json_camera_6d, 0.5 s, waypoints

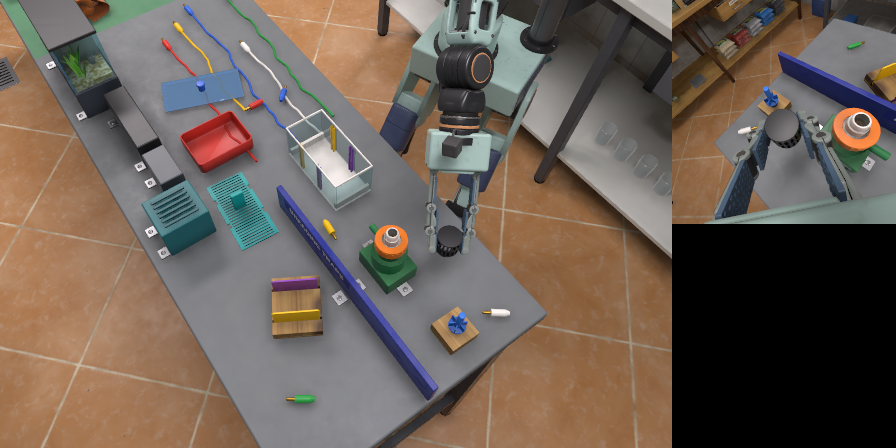R 191 27 930, -4 97 26, -100 -5 4, 40. Base. Camera 963, -1 -50 -86
{"arm": {"position": [0.191, 0.027, 0.930], "rotation": [-0.050, 0.257, -0.965, -0.998, -0.048, 0.039], "gripper": 0.040}, "base": [0.000, 0.000, 0.000]}

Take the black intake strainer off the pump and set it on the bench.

{"arm": {"position": [0.221, 0.077, 1.010], "rotation": [-0.106, 0.252, -0.962, -0.990, -0.118, 0.078], "gripper": 0.029}, "base": [0.000, 0.000, 0.000]}
